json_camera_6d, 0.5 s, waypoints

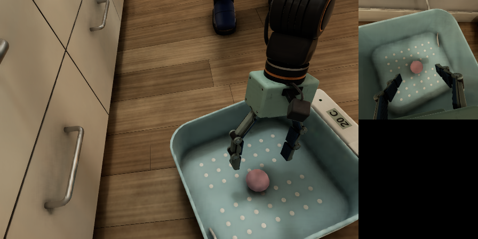R 170 77 498, 0 82 57, -98 12 -18, 105. Camera 601, -15 -57 -81
{"arm": {"position": [0.170, 0.077, 0.498], "rotation": [0.218, 0.561, -0.799, -0.976, 0.124, -0.179], "gripper": 0.105}}

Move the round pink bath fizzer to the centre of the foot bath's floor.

{"arm": {"position": [0.159, 0.004, 0.416], "rotation": [0.215, 0.569, -0.794, -0.977, 0.136, -0.167], "gripper": 0.138}}
